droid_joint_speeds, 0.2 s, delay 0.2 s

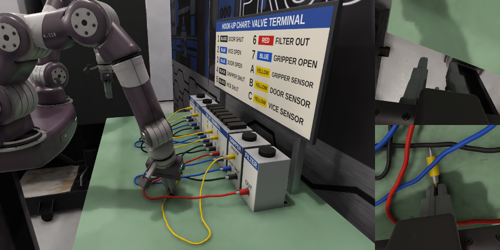R joints 17 30 39 93 57 23 -129, 444 -229 16, 18 29 -94, 85 -53 0, 4. L joints 51 11 12 125 -1 32 -40, 250 423 164, 0 1 -100, 18 -98 -1, 30. Torso joints 735. Base. Camera 345 -841 448, 23 91 -35, 97 -25 -1

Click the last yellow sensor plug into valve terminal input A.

[0.07, -0.05, 0.01, 0.04, -0.04, 0.02, -0.03, 1.00, 0.00, 0.00, 0.00, 0.00, 0.00, 0.00, 0.00, 0.68, 0.000, 0.000, 0.000, 0.00]
